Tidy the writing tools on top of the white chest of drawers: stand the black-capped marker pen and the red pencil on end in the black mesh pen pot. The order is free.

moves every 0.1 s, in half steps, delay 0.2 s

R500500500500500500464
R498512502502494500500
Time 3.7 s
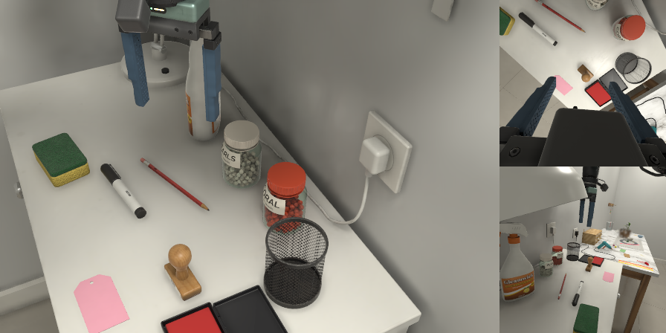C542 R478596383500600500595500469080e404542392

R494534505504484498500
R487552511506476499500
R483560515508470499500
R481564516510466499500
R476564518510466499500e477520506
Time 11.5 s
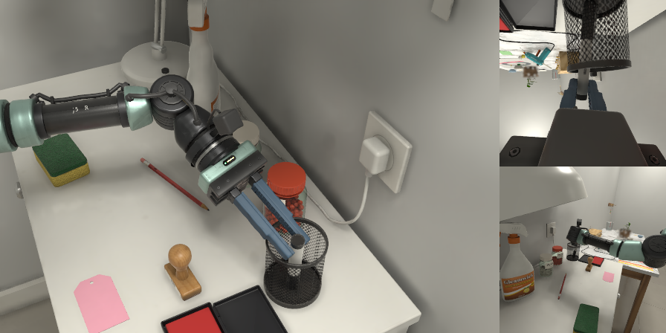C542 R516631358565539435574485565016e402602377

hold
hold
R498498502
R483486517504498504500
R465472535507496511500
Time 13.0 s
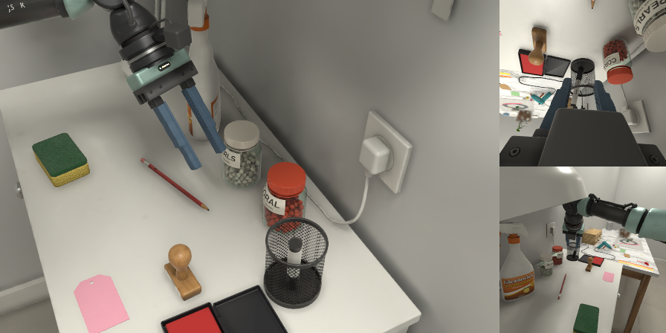C542 R484624393546580462571493570034e385580391

R437550575522496528500
R440554571522496528500
R444560564520496528500
R451568558518496526500
R460570545514498519500
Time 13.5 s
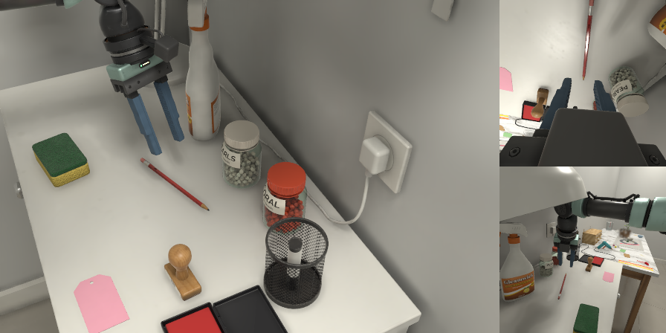C542 R467637414524595480569498572034e384573393

R471566530511498513500e512512497
R485552517507500509500
R495534508
R500518502
hold
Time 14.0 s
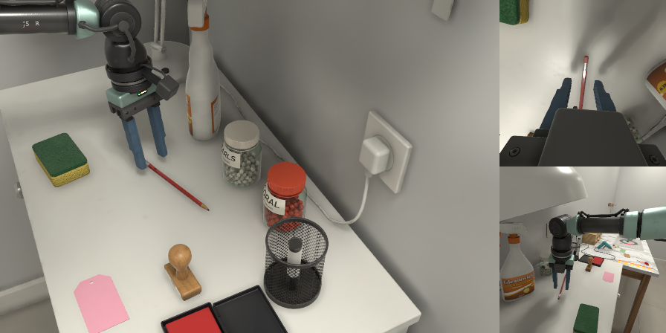C542 R459654423510599490568500573034e388576392

hold
hold
R500506502
R500514504
R500516502
R500512500
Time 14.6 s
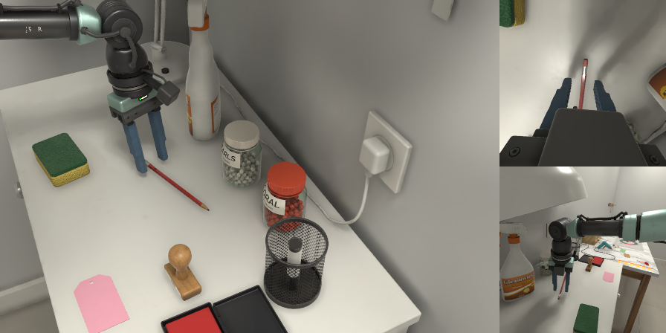C542 R459656424510599491568500573034e389577392

R500506500
hold
hold
R500500500500500500466
hold
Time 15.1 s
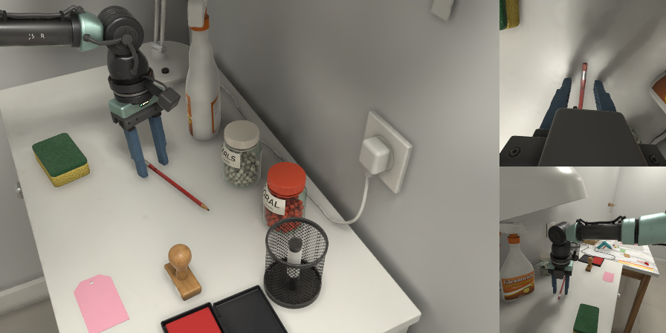C542 R459659424510599491568500573034e390578391

hold
hold
hold
hold
hold
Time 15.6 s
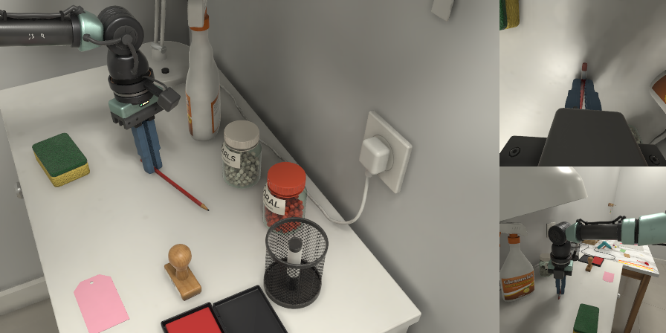C542 R459659424510599491568500573006e390578391

hold
R502478498506506504500
R506454495511512511500
R515438487517518515500e517450511
R524430478521522518500
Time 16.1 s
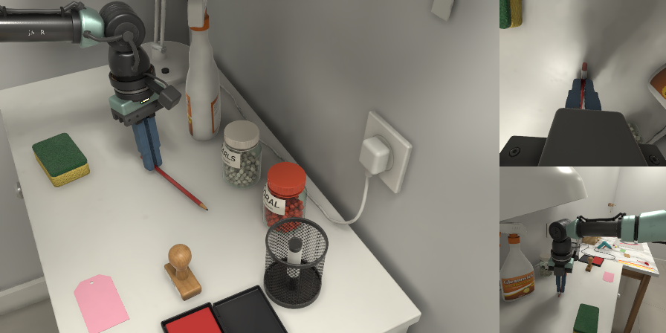C542 R459655424507600493571500571006e390577392

R528430474522522520500
R530434472523522518500
R533436471523522516500
R535438469523522516500e551452494
R539442469525522514500e551452492
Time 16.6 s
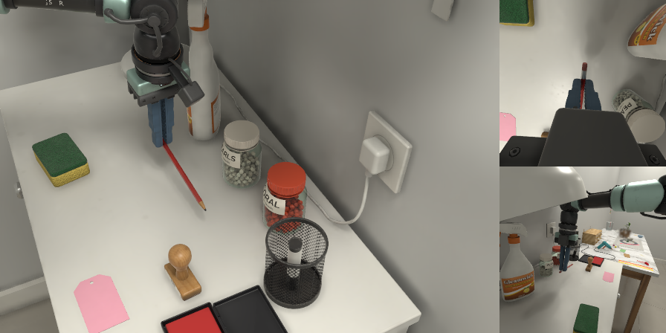C542 R466636417491599514584499555006e397564394

R539444469525522512500e553456486
R539446467525522512500
R541448467527524510500
R543450467527524510500
R543450467527522508500
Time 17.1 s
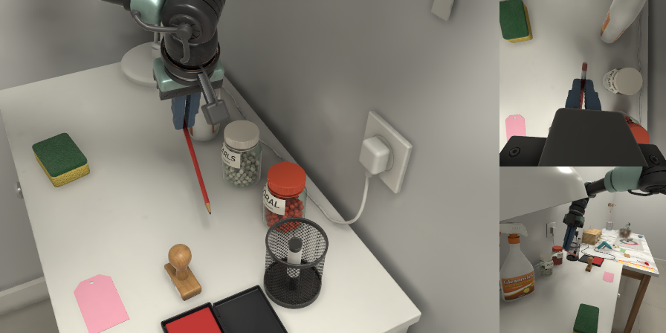C542 R477620408485590540594500535006e411551391

R545452466528522506500
R545454466528522506500
R545456466528522504500e545472468
R547458464530522503500e543474466
R547460464530522501500e541482465
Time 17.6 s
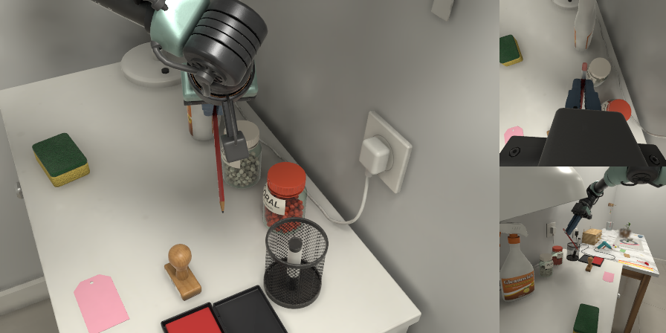C542 R489607399491575566599500514006e425544384

R547462462528524500500e539482463
R549464462528524500500
R549466462528522498500
R552472460528522496500
R552478458529522494500e536496459
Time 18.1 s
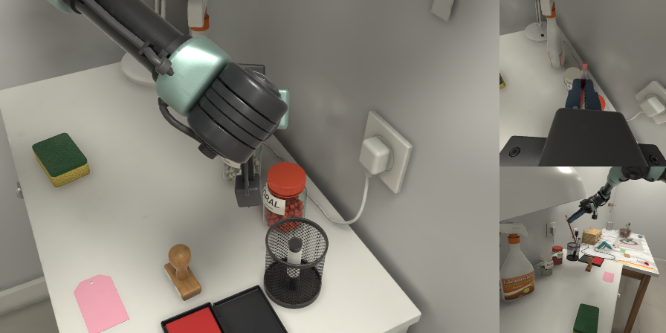C542 R503596388507553584600500491006e437538373

R545484464525520494500
R535490471518516496500
R519498484
R506500495502502500500
hold
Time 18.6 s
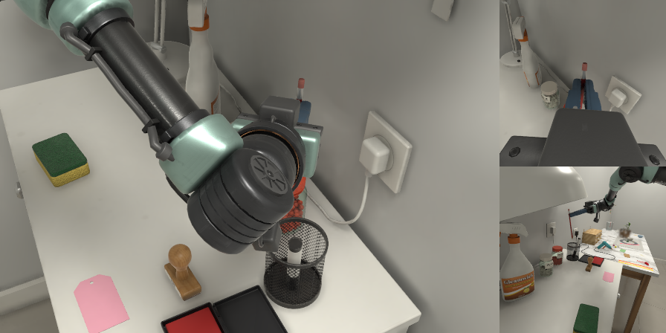C542 R515591379524533591597500474006e445538364

hold
R509504491504504498500
R519512484508506497500
R519526484508506499500
R513542489504504498500e515526485
R506554495502504498500e513532489
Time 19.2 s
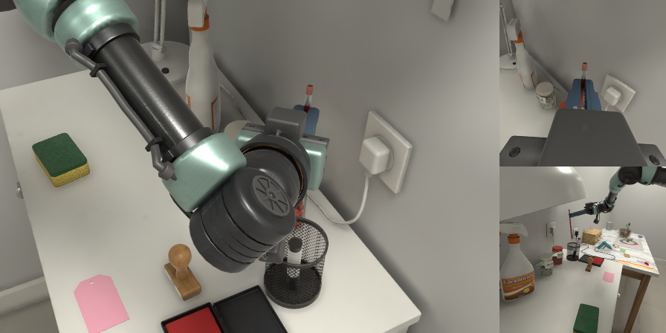C542 R517592376527529592596500472006e448540361

R502562498e511536491
R500572500500500500500e511544489
R500576500
R500572498
R498564500
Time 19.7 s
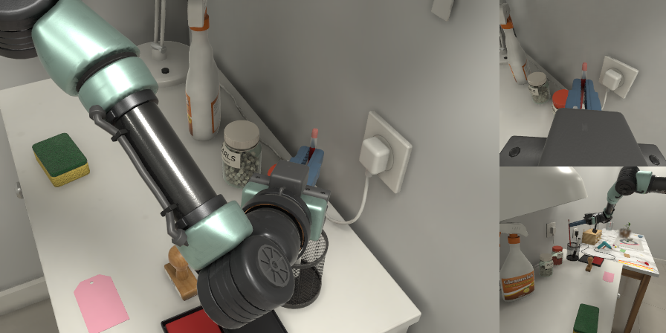C542 R519608375529527592595500469006e451550358

R500546500
R500530500e503514492
R500514500
hold
hold
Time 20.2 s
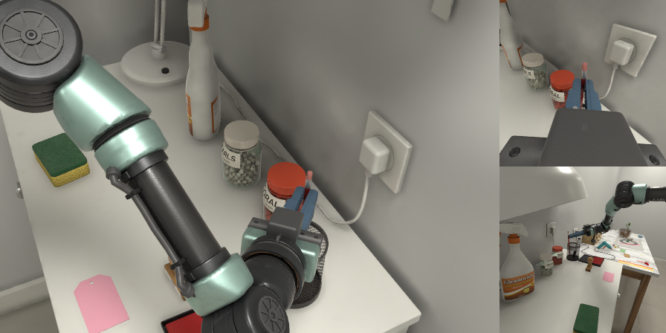C542 R519623375530527592595500469006e453561355

R500500500500500500518
hold
hold
hold
R498498498
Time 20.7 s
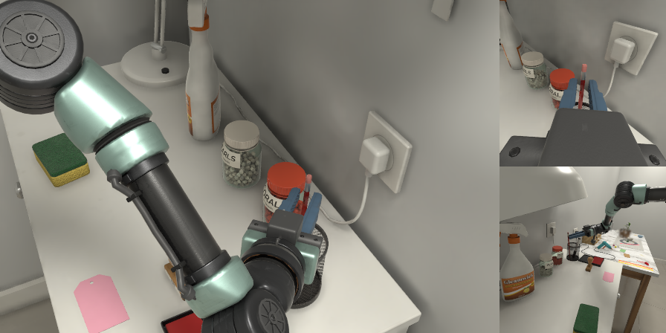C542 R519624375530527592595500469023e453561354

R493490483
R489478467500500500540
R484460448500500500540
R481442440500500500540e509464487
R483432444e505456488
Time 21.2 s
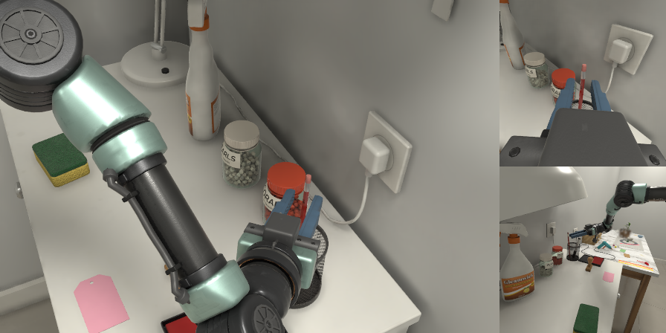C542 R518621371530527592595500469030e453560354

R486432455e505462488
R491444469e505460484
R494462481e503458484
R497482492
hold
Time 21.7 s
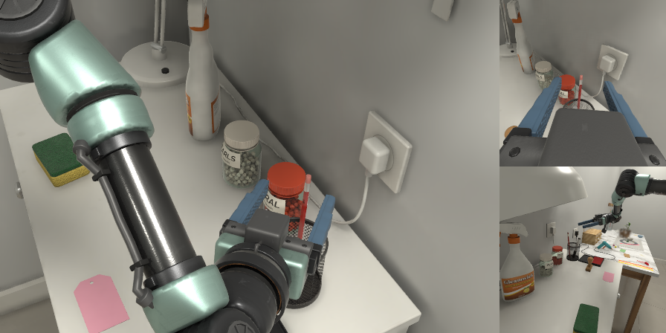C542 R513604358530527592595500469064e455549351

hold
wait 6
R500498500
hold
hold
hold
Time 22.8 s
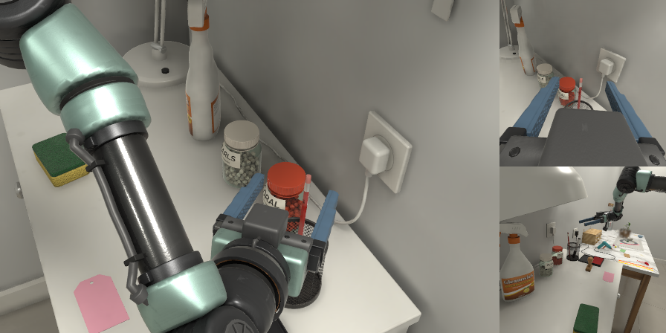C542 R513602357530527592595500469070e455546350

hold
hold
hold
hold
hold
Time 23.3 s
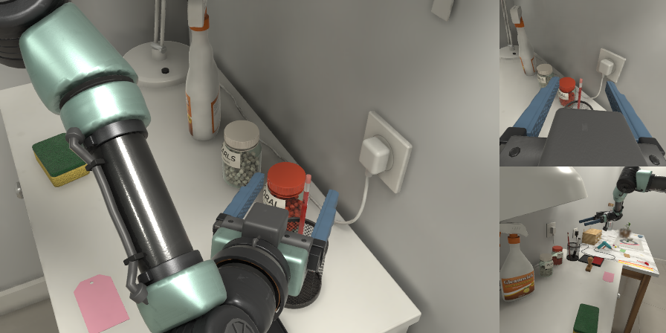C542 R513602357530527592595500469070e455546350

done
